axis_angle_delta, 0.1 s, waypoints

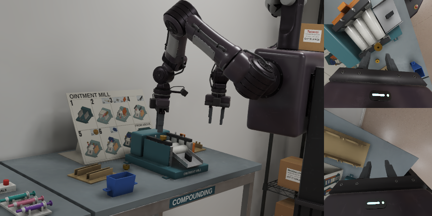R 459 -359 152, 0 0 -100, -95 -32 0, 40. L 501 53 171, 0 0 -100, -65 76 0, 44. Base. Camera -428 1528 549, 52 -84 -17, -84 -54 8

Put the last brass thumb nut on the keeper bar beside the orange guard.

right position: 0.1 0.1 0.0; rotation: -0.84 -0.24 0.48 0.3
left position: 2.6 2.4 -1.5; rotation: -0.01 0.00 1.00 36.9; gripper: 4.3
base: 0.0 0.0 0.0
